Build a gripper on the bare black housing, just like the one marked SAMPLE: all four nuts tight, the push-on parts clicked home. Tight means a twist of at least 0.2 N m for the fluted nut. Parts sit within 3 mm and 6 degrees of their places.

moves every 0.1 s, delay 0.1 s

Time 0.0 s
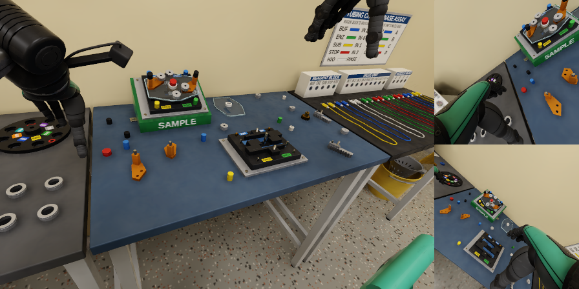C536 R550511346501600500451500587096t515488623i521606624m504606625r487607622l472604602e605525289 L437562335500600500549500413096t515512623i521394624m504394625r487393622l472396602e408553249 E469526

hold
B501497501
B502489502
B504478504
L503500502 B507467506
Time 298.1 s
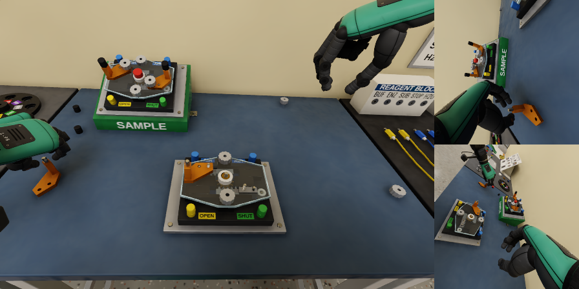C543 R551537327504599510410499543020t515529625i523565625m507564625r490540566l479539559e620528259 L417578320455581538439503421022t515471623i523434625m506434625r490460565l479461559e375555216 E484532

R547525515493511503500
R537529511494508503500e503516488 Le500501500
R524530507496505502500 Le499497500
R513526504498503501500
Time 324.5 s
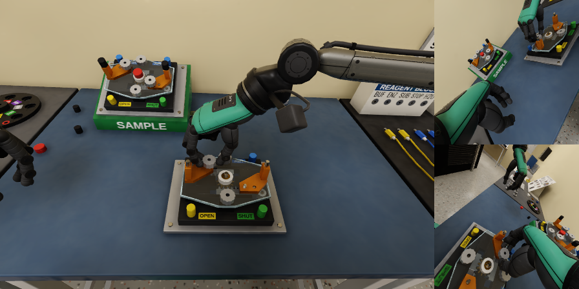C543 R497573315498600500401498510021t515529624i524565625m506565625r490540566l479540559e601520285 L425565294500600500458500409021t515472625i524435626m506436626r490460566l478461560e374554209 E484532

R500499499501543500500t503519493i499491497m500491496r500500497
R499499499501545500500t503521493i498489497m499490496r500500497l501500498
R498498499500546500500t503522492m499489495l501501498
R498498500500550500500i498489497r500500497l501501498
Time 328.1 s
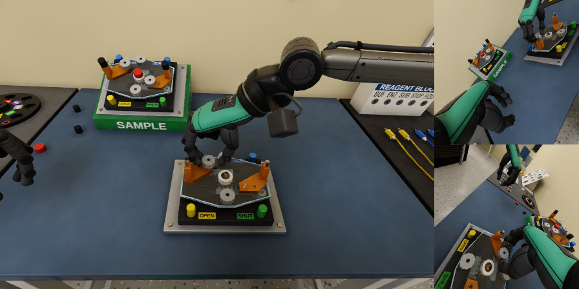C543 R497573316498600501401498512029t514525624i524569625m506569626r490540564l478540557e601519285 L425565294500600500458500409021t515472625i524435626m506436626r490460566l478461560e374554209 E484532

Rl501500501
R500500499
hold
Rl500499501
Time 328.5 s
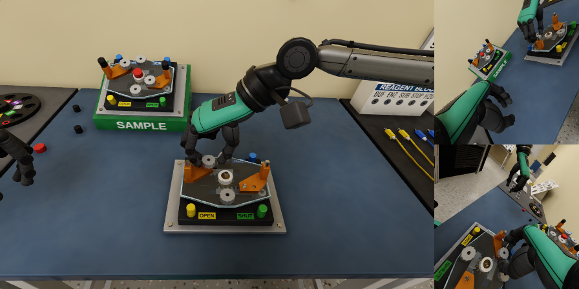C543 R497573316497600500400497501029t514525624i524569625m506569626r490540566l479540559e601521286 L425565294500600500458500409021t515472625i524435626m506436626r490460566l478461560e374554209 E484532

R500501500
R501501500
hold
hold
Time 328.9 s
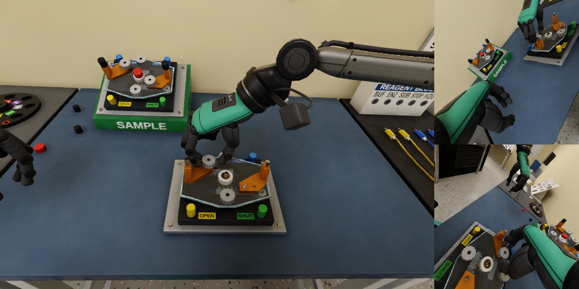C543 R497573316497600500400497501029t514525624i524569625m506569626r490540566l478539560e601521286 L425565294500600500458500409021t515472625i524435626m506436626r490460566l478461560e374554209 E484532

hold
R499500499500501500500t501505500i500496500m500495500
R499500499500502500500
R500499499500506500500i500496500
R500499500500512500500t500502499i500499500m500498499
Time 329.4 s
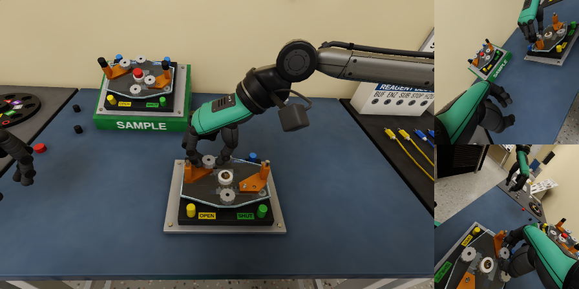C543 R497573315497600499400497503022t515528624i524566625m506566626r490540566l478539560e601521286 L425565294500600500458500409021t515472625i524435626m506436626r490460566l478461560e374554209 E484532

R500500500500525500500t501509498i499497499m500496498r500500497l501501498
R500500499500537500500t501515495i499494498m500493496
R500499498500543500500t502516495i499493498r500500497l501501497
R499499498501545500500m500493497r500500497
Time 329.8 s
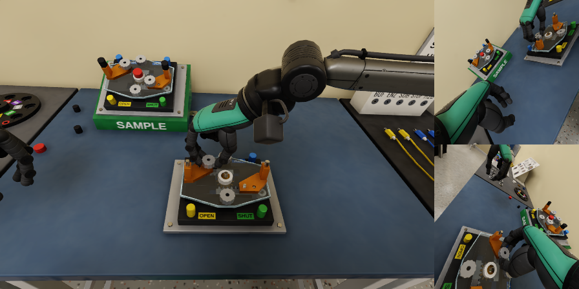C543 R497573315498600500409498541019t514531624i524566625m506564625r490540564l479540558e603520284 L425565294500600500458500409021t515472625i524435626m506436626r490460566l478461560e374554209 E484532

R499498499501547500500t503516495i498492497m500492497r500500497l500500498
R499499500500551500500i498491497r500500497l500500498
R498499500500557500500t503518494i498490497m500490497r500500497l500500498
R498499500501561499500l500501498e441478532
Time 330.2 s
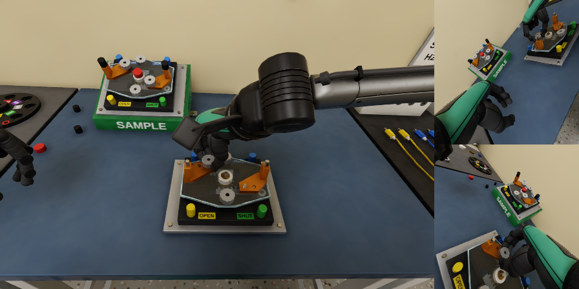C543 R497574315498600501455498589018t515531624i524566625m506564624r490540560l479540555e597516288 L425565294500600500458500409021t515472625i524435626m506436626r490460566l478461560e374554209 E484532

R498498500501563499500m499491497r500501497l500501498
R499498500501551499500
R499498500501527499500t503516495i499492498m499493497l500501498
Rt503515495r500501499e489495502
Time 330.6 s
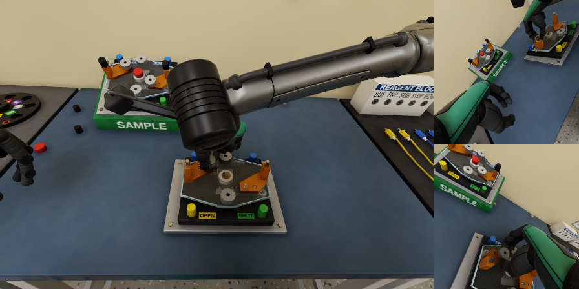C543 R497573315500600503529497596018t515531624i523565625m506563625r490541557l478541552e575510299 L425565294500600500458500409021t515472625i524435626m506436626r490460566l478461560e374554209 E484532

Rt503514496i499493498m500494498
Rt502513496r500501499
R500499500t502512496i499494498m501495498r499501499
R500499500500498499500t501506498i499497499m500498499r500501500
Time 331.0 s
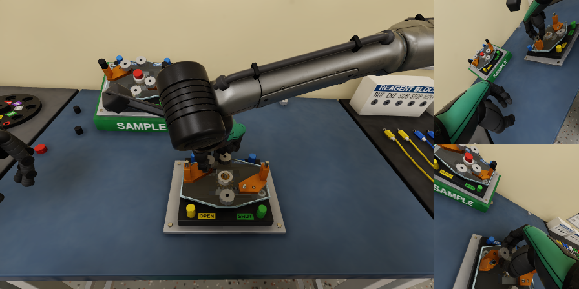C543 R497574316501600503531497595019t515530624i524565625m505563625r490542556l478542551e572509300 L425565294500600500458500409021t515472625i524435626m506436626r490460566l478461560e374554209 E484532

R501499500500495500500t500501500i500500501m499500500r500500501
R501499500499481500500t500499500i500501500m499501500
R501500500499460500500t500499500i500501500m500502500r500499500
R502500500500444500500t500498500i500502500m500502500e559515475
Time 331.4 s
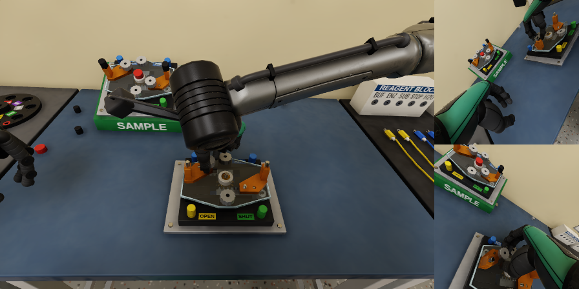C543 R497574316501600502513498599022t515528624i524567625m505565625r490542557l478542551e576510299 L425565294500600500458500409021t515472625i524435626m506436626r490460566l478461560e374554209 E484532

R503500499500439500500t500498500i500503500m500503500
R502500499500441500500e549516469
R501500500500447501500t500498500i500500499m500502500r500500502l500499501
R500499501500451502500i500499500m501501500r500500503l500498504
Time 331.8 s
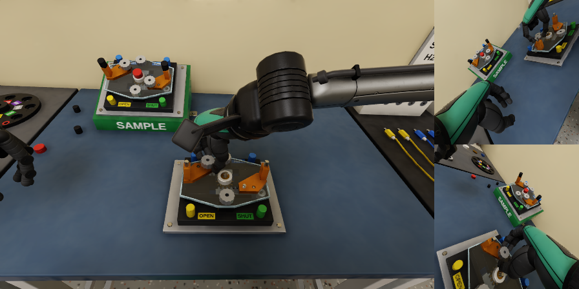C543 R497574315500600502437499577027t515526624i524569625m505568625r490542557l478542551e597516289 L425565294500600500458500409021t515472625i524435626m506436626r490460566l478461560e374554209 E484532

R501500501500453501500m501501500r500500503
R501500501500454501500
R500500501499457501500r500500502l501500501
R499499500499471501500l501500501
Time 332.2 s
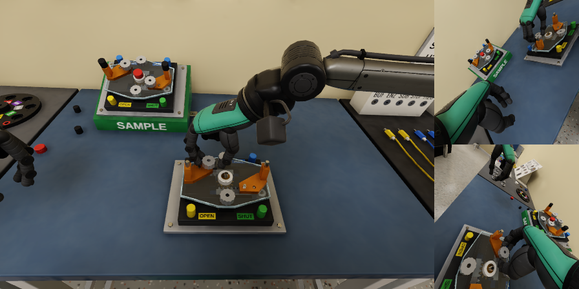C543 R497574316498600501403498523028t515525624i524569625m506569625r490541560l478540555e603521284 L425565294500600500458500409021t515472625i524435626m506436626r490460566l478461560e374554209 E484532

R499499500499487501500r500499501
Rr500500502l500500502
Rt500499500i500501500r500499503
Rt500501500i500498500m500498500r500499504l500499504
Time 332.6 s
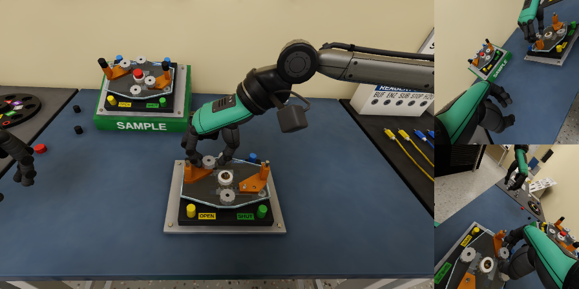C543 R497573316497600500400497505028t515525624i524568625m506569625r490541562l478540557e601522286 L425565294500600500458500409021t515472625i524435626m506436626r490460566l478461560e374554209 E484532

R500500499500501500500t500504500i500495500m500495500
R500500499500502500500
R500500500500504500500t500503500i499500500
R500500500500508500500t500505499i499497499m500497499l501501499
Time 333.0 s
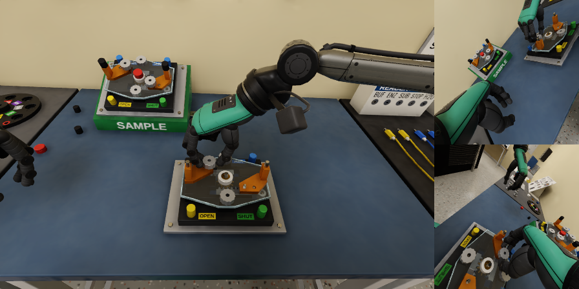C543 R497573316497600500400497507022t515528624i524566626m506565626r490540566l478539560e601522286 L425565294500600500458500409021t515472625i524435626m506436626r490460566l478461560e374554209 E484532

R500500499500520500500t501515495i499492497m500493496r500500498l501500497
R500500499500534500500t502523492i499487496m500490495r500500497l501500497
R500499499500543500500t503521493i499489497l501500497
R499499498500546500500t504522492i498488496m500490496r500500497l501500497
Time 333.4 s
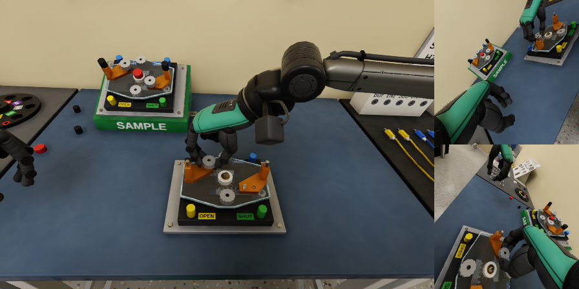C543 R497574315498600500408498540018t514530623i524564625m506563624r491540563l479539557e603521284 L425565294500600500458500409021t515472625i524435626m506436626r490460566l478461560e374554209 E484532

R498499499501546500500t504521493r500500497
R498499499501550500500t504519494i498489497m499491497l500500498
R499499499500557500500t504518494i498490497r500500497l500500498
R499499500500562500500t504516495i498491498m499493498l500500498
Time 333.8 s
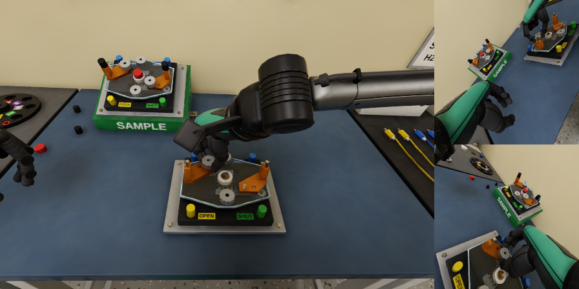C543 R497574315498600502454498589018t514530623i524564625m506563624r491540560l479539554e597518289 L425565294500600500458500409021t515472625i524435626m506436626r490460566l478461560e374554209 E484532

R498499500501563499500t504514496i498492498m500494498r499501497l500501498e433484532
R498498500501550498500t503512497i499493498m500495498
R499498499501527498500t503510497i499494498m500496498
Rt503509498i499495499m500497499r500501499l500501499
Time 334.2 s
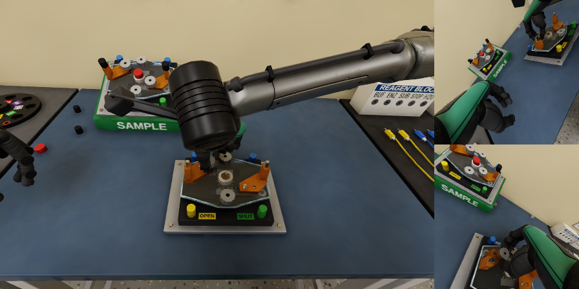C543 R497574315500600503528497596019t514530624i524564625m506563625r490540557l479540552e576512300 L425565294500600500458500409021t515472625i524435626m506436626r490460566l478461560e374554209 E484532

Rt503508498
Rt503509498r500502499l500501499
hold
Rt502508498
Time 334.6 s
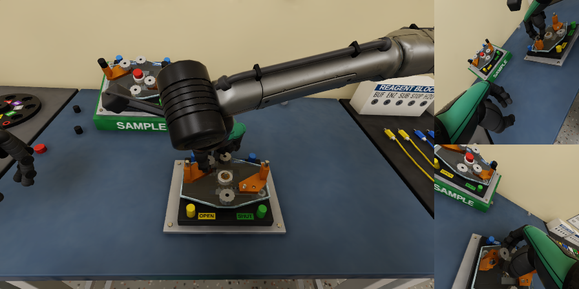C543 R497574315501600503530497595019t515529624i524565626m506563625r490542556l478541551e573512301 L425565294500600500458500409021t515472625i524435626m506436626r490460566l478461560e374554209 E484532

R499499500m501498499r500501499l500501500
Rt502507498
hold
hold
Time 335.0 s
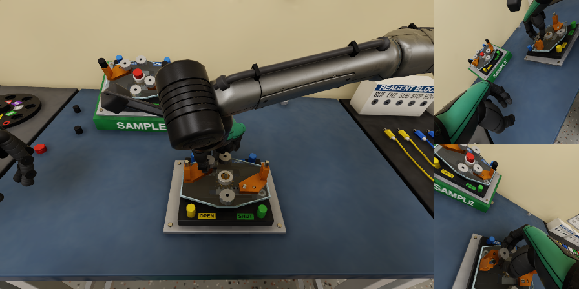C543 R497574315501600503530497595020t515529624i524565626m506564625r490543556l478542551e572512301 L425565294500600500458500409021t515472625i524435626m506436626r490460566l478461560e374554209 E484532

R500498500500496500500t501504499i500498499m500499499
R500498500500489500500t500501500i500501500m499500500
R501499500499470500500t500499500m500501500e533502488
R502500500499451500500t500499500i500502500m500502500
R503500500500441500500t500498500i500502500m500502500e562516470
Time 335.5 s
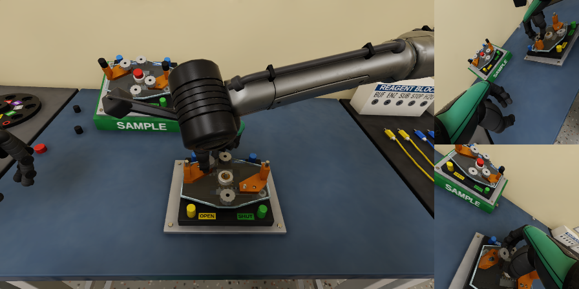C543 R497573315501600503512497599022t515528624i524566626m506565625r490543556l478542551e578512299 L425565294500600500458500409021t515472625i524435626m506436626r490460566l478461560e374554209 E484532

R502500500500440501500t500497500i500503500m500503500
R501500500500444501500i500503500m500503500r500500501
R501500500500449501500t500499500r500499502l500499501
R501500501500452501500l500500502e518508486
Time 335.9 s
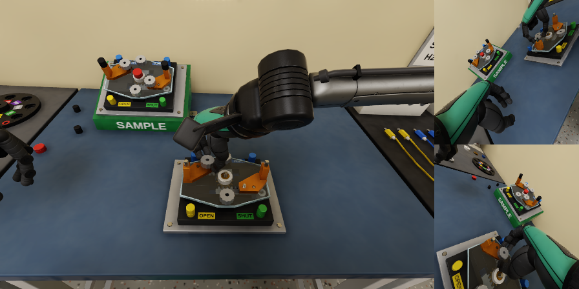C543 R497573315499600502436498577028t515525624i524569626m506568625r490543556l478542551e599519288 L425565294500600500458500409021t515472625i524435626m506436626r490460566l478461560e374554209 E484532

R501499501499453501500m500501500r500497504l501498504
R500499501499453501500t500499500i500499500r500499506l501497504
R500500500499463501500r500499505l501498505
R499500500499480501500
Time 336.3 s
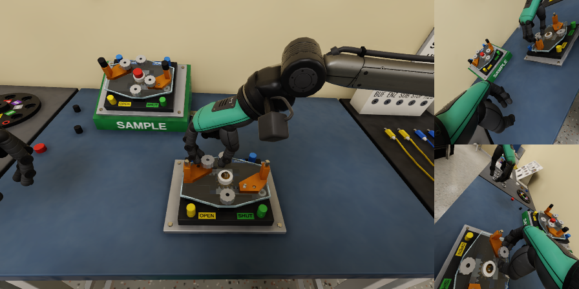C543 R497573316499600501402498521029t515525624i524570626m506569625r490540560l478540555e602522285 L425565294500600500458500409021t515472625i524435626m506436626r490460566l478461560e374554209 E484532

Rr500500502
hold
hold
hold
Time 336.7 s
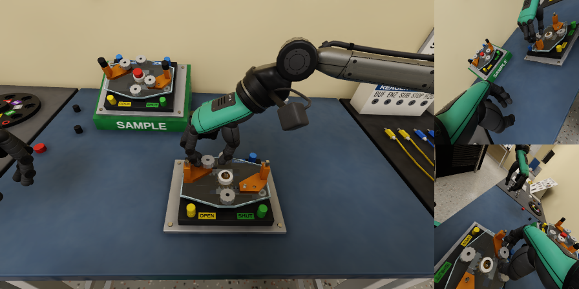C543 R497573316498600500400498504030t515524624i524569626m506569625r490540564l479539558e601523287 L425565294500600500458500409021t515472625i524435626m506436626r490460566l478461560e374554209 E484532

hold
R501501500
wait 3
R500500499500501500500t500504500m500496500r500500502l500500502
R500499499500503500500
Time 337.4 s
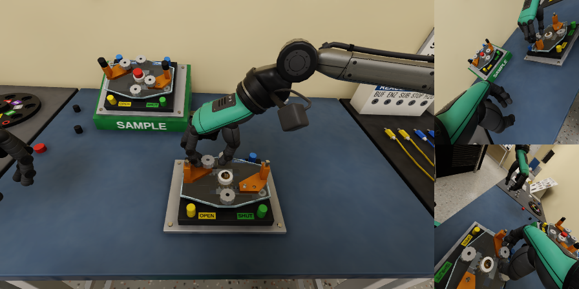C543 R497573316498600499400498504030t515524624i524570626m506569625r490540564l479539558e601524286 L425565294500600500458500409021t515472625i524435626m506436626r490460566l478461560e374554209 E484532

R500499500500505500500m500499500
R500499500500509500500t500499500i500498500
R500500499500522500500t501509497i499493498m500495498r500500499l500500499
R500500499500536500500t502524492i498486496m500488495r500500497l500500497
